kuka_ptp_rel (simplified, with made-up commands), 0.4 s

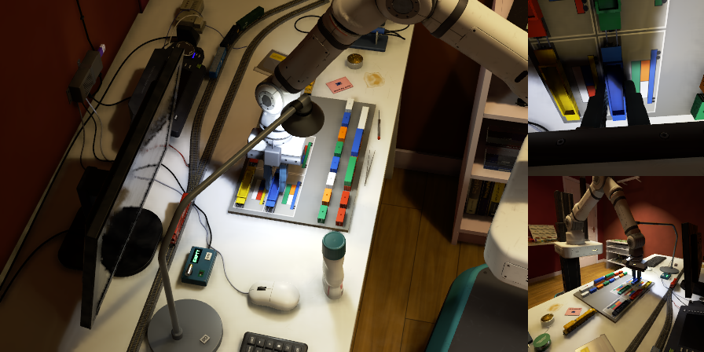R joints -8 53 94 21 35 69, 619 128 32, -4 21 -98, -98 -21 0, 19. Torso joints 417. Base. Camera 68 1209 1421, 31 -59 -75, -90 -43 -4

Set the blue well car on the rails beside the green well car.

PTP_REL {A1 -0.02, A2 0.59, A3 -0.12, A4 0.22, A5 -0.42, A6 -0.25}
GRIP(15.7)
